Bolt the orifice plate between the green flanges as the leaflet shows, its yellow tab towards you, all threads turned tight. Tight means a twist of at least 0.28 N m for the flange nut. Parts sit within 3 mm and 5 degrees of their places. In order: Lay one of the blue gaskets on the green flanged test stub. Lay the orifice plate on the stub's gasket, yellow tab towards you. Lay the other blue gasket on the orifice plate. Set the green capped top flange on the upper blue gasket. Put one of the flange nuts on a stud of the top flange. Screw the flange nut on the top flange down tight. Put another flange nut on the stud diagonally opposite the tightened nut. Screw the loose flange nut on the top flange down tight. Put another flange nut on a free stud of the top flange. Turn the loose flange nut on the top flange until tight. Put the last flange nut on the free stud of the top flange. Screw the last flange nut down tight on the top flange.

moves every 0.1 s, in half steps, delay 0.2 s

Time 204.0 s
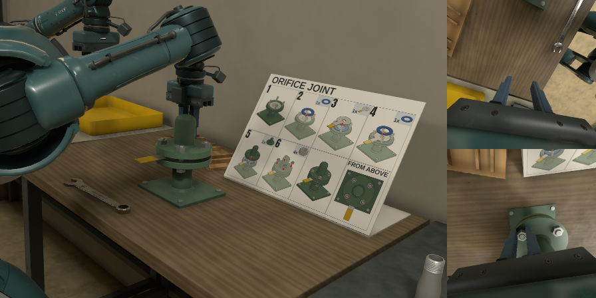C516 R482573525499600500563500422019e486508451 L422549551500600500439500421040e362528581

R495502503498390500500
R494502501498382500500
R494500501498382502500
R494500499498384502500
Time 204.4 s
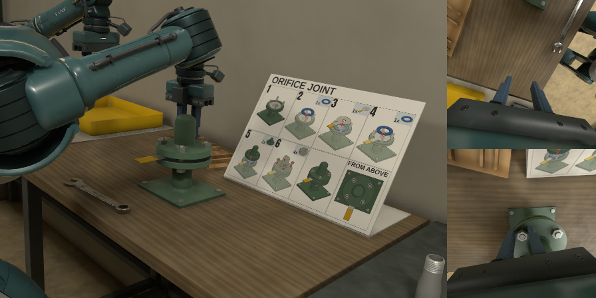C516 R481573526500600500593500462027e487511451 L422549551500600500439500421040e362528581

R494500499498382500500e504508501
R494502499498382500500
R495502497498382502500
R497500495498398502488
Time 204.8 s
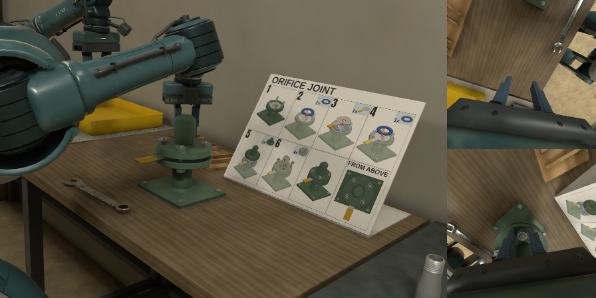C516 R480573526500600500587500549027e488513451 L422549551500600500439500421040e362528581

R500500500500482500500
R502500502502572498500
R503500503502610498500
R505500503502616500500
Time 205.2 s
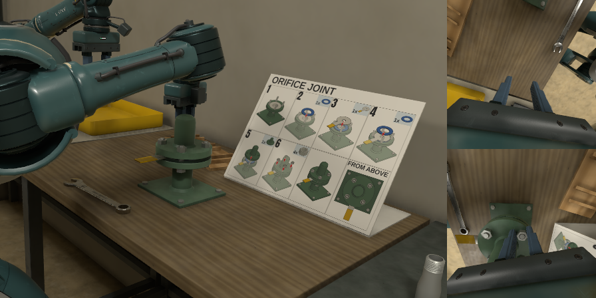C516 R480573525500600500564500577020e489514451 L422549551500600500439500421040e362528581

R506500501502618500500e491482502
R506498501502618498500
R506498499502618498500
R506498499502616498500
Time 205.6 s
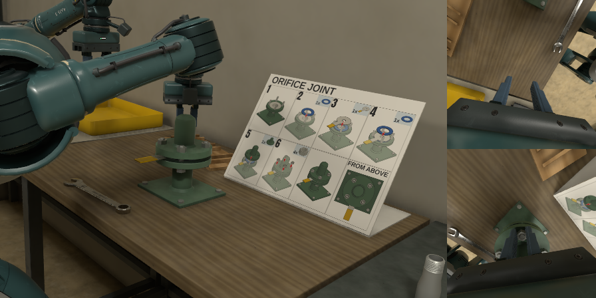C516 R481573526500600500600500499018e487511451 L422549551500600500439500421040e362528581

R507498497502618498500
R505498497502600498509
R502498500500518498500
R498500502498428500500
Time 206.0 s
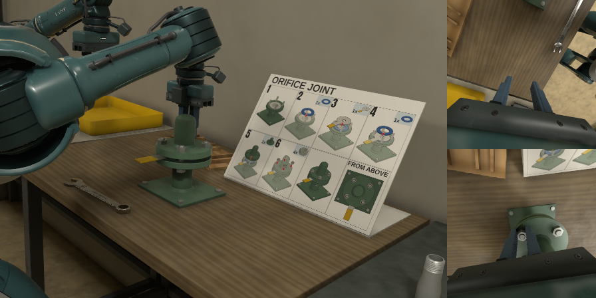C516 R482573525500600500563500422019e486508450 L422549551500600500439500421040e362528581

R495502503498390502500
R495500503498384500500
R494500501498382500500
R492502498498382502500
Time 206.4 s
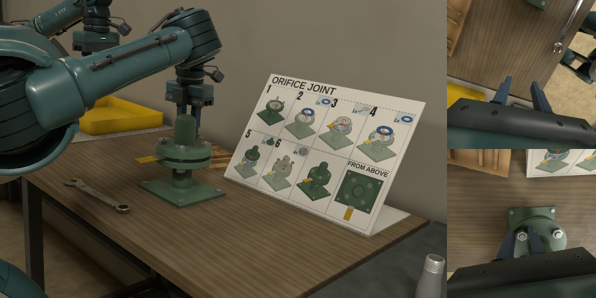C516 R481573526500600500593500462027e487511451 L422549551500600500439500421040e362528581

R494502499498384502500e504510499
R494500499498382500500
R495500497498382500500
R497500495498400502488
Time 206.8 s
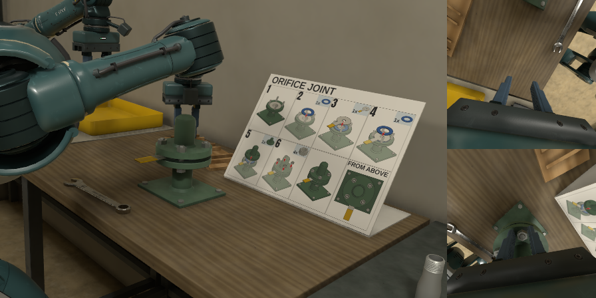C516 R480573526500600500587500549027e488514451 L422549551500600500439500421040e362528581

R500500500500482502500
R503500503502570500500
R505500503502610498500
R505500503502618498500
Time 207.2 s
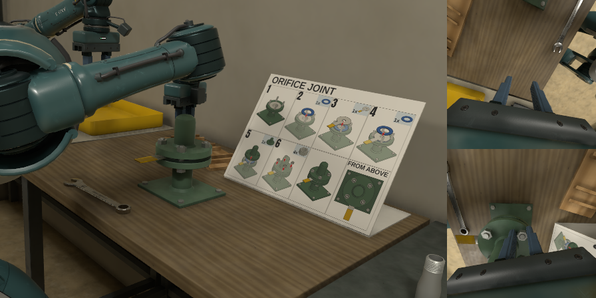C516 R480573525500600500563500577019e489515451 L422549551500600500439500421040e362528581

R506500501502618498500e492480500
R506500499502616498500
R506500499502616498500
R507500497502618498500
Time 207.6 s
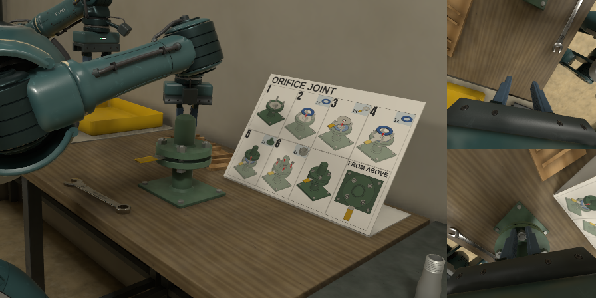C516 R481573526500600500600500500018e487511451 L422549551500600500439500421040e362528581

R505498497502618498500
R505498495500608498500
R503498497500568500500
hold
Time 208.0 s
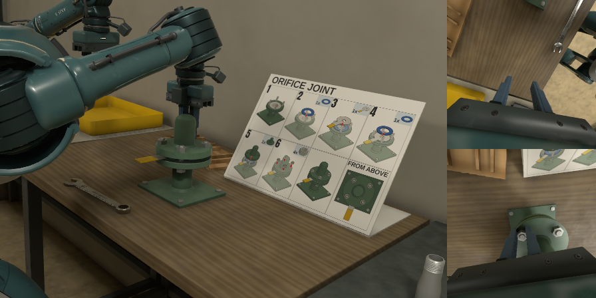C516 R482574525500600500562500422018e486508450 L422549551500600500439500421040e362528581

hold
hold
hold
hold
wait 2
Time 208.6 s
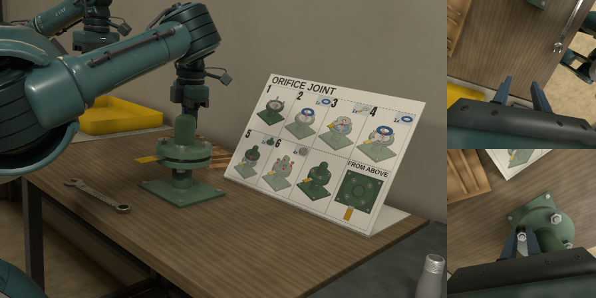C516 R482574525500600500546500411018e486508450 L422549551500600500439500421040e362528581

R500496502500450500510
R497496503498400500509
R495498503498386500500
R493502503498384500500
R494502501498382502500
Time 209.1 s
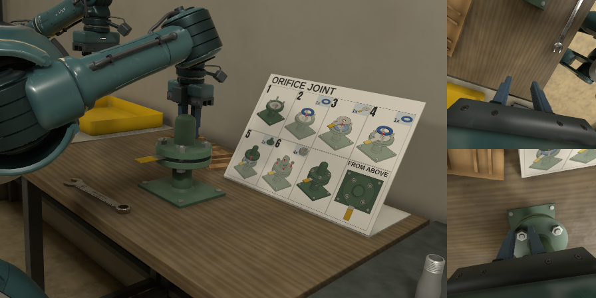C516 R482573526500600500588500452027e487510451 L422549551500600500439500421040e362528581

R494500499498384502500e504510501
R494502499498384500500
R494500499498382500500
R495500497498382502500
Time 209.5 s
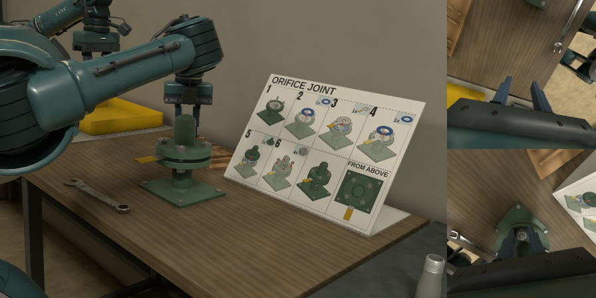C516 R480573526500600500592500538027e488513451 L422549551500600500439500421040e362528581

R497500495498400502488
R500502498500482500500
R503500503502570500500
R503500505502610500500
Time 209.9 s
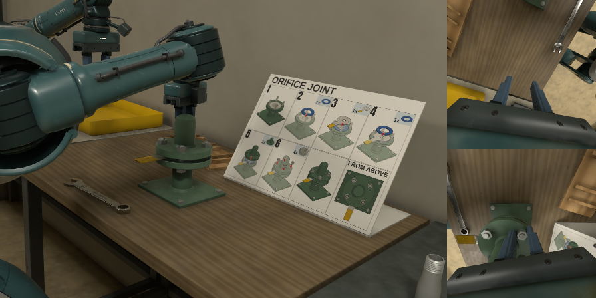C516 R480573525500600500556500583019e489515450 L422549551500600500439500421040e362528581

R505500503502618498500e491482502
R505500503502618498500
R506500501502618498500
R506500499502616498500
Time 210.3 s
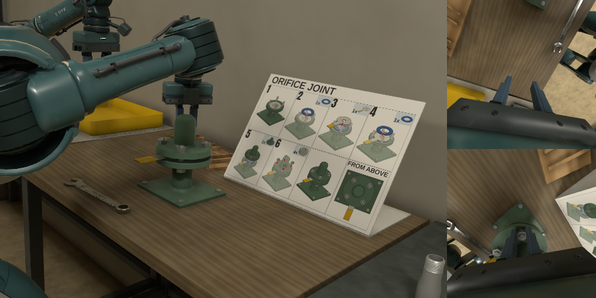C516 R481573526500600500599500510018e487512451 L422549551500600500439500421040e362528581

R506498499502616498500
R507498497502616498500
R507498497502600498510
R504498501500518498509
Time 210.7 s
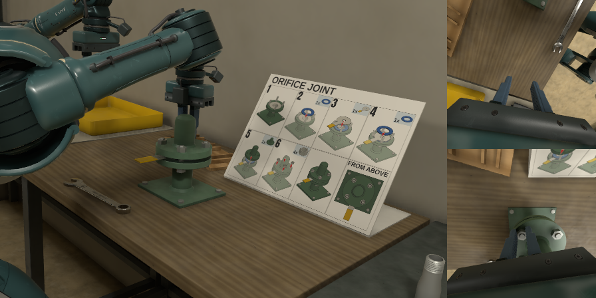C516 R482573525499600500570500429018e487509450 L422549551500600500439500421040e362528581

R499500504498430500500
R493502503498390500500
R494500501498384500500e504510501
R494500501498384502500
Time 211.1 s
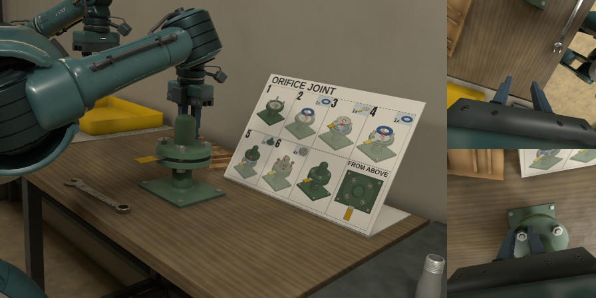C516 R482573526500600500588500452027e487511451 L422549551500600500439500421040e362528581

R494500501498382502500
R494502499498382500500
R495502497498384500500
R495500497498382502500
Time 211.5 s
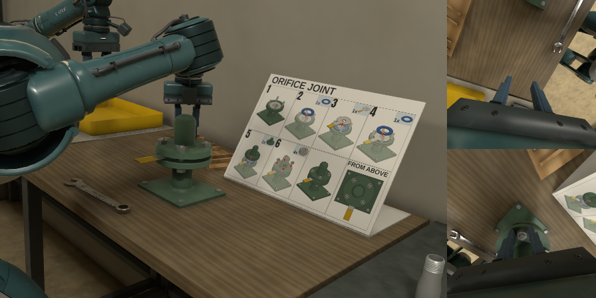C516 R480573526500600500592500539027e488513451 L422549551500600500439500421040e362528581

R497500497498398502488
R500500498500482500500
R503500503502570500500e496488501
R505500503502610500500
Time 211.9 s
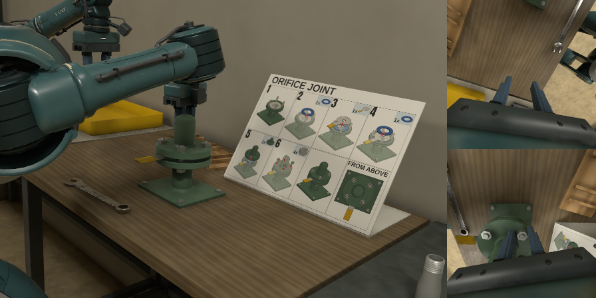C516 R480573525500600500556500583020e489516451 L422549551500600500439500421040e362528581

R505500503502618498500
R505500503502618498500
R506500501502618498500
R506498499502618498500
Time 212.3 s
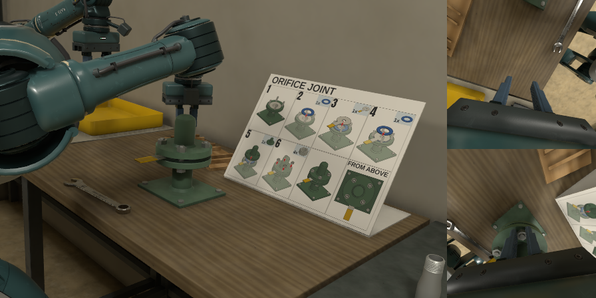C516 R481573526500600500599500510018e488513451 L422549551500600500439500421040e362528581

R506498499502618498500
R507498497502616498500
R507498497502602498509e493478496
R504498501500518498500
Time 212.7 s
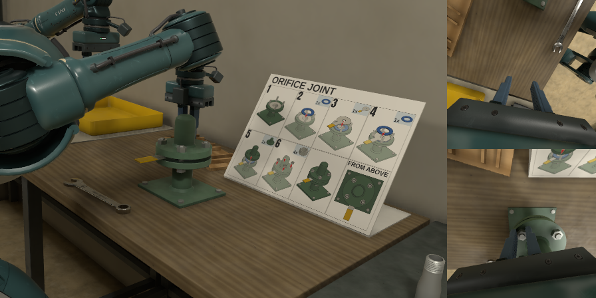C516 R482574525499600500570500429018e487510451 L422549551500600500439500421040e362528581

R499498504498428498500
R493502503498390500500
R494502501498384502500
R494500501498384502500
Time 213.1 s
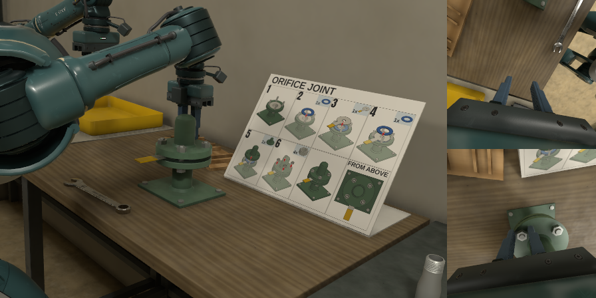C516 R481573526500600500588500452027e487510451 L422549551500600500439500421040e362528581

R494500501498382502500
R494502499500382500500
R497502497500382500500
R497500495498382502500
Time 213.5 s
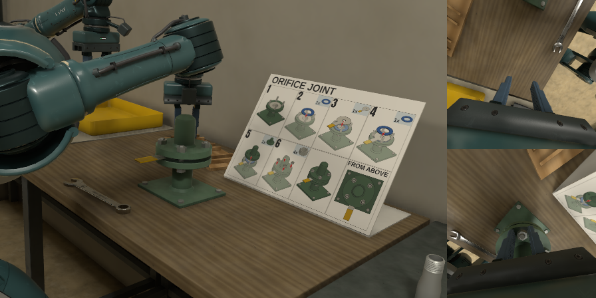C516 R480573526500600500592500539027e488514451 L422549551500600500439500421040e362528581

R495500497498398502488
R498500500500472500500
R502500502500550500500e493488503
R503500503500586500500
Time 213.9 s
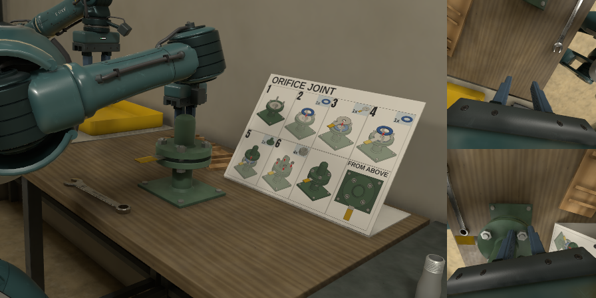C516 R479573525500600500554500584020e489516450 L422549551500600500439500421040e362528581

R503500503500594498500
R506498501502594498500
R506498501502592498500
R506498499500592498500
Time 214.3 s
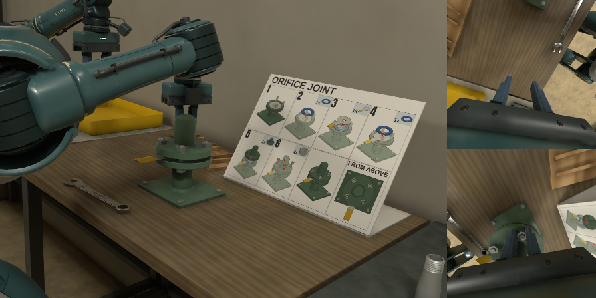C516 R480574526500600500595500531018e488513451 L422549551500600500439500421040e362528581

R506498499500586498500
R504498499500554498500
R502498500500518498500
hold
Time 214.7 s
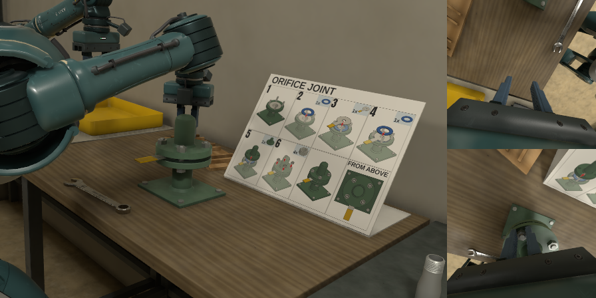C516 R481574526499600500597501474018e487512451 L422549551500600500439500421040e362528581

hold
R498498498500462498510
R497498497500422500509
R497500497498408500500
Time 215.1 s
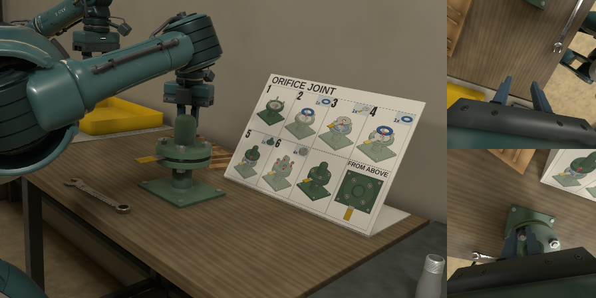C516 R481573526500600500599500484023e487512451 L422549551500600500439500421040e362528581

R497502497498410500500
R499500496498408500500
R499500496498416500481
R500502498500448502500
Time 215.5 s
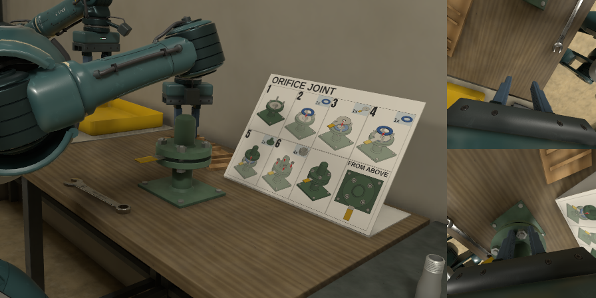C516 R481573525500600500586500552027e489514450 L422549551500600500439500421040e362528581

hold
hold
R500502500500508500500
R502502500500540500500
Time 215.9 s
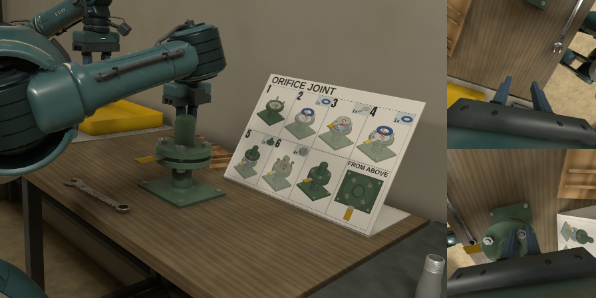C516 R480573525500600500571500570018e489515450 L422549551500600500439500421040e362528581

R502502500500574500500
R502502500500582498500e494484501
R502500500502578498500
R502500500502572498500
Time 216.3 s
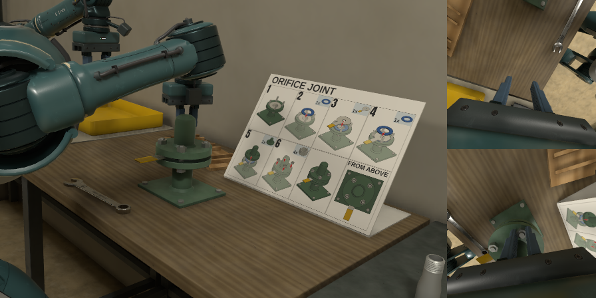C516 R481573525500600500595501532018e489513450 L422549551500600500439500421040e362528581

R502500500500564498500
R502500500500556498500
R502500500502550498500
R502500500502544498500
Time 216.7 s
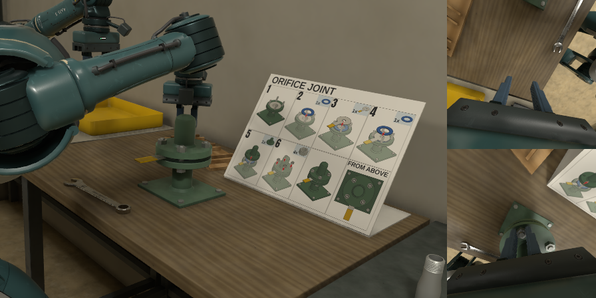C516 R481573525500600500599500485018e488511450 L422549551500600500439500421040e362528581

R502500500500538500500
R502500500500526500500
hold
hold
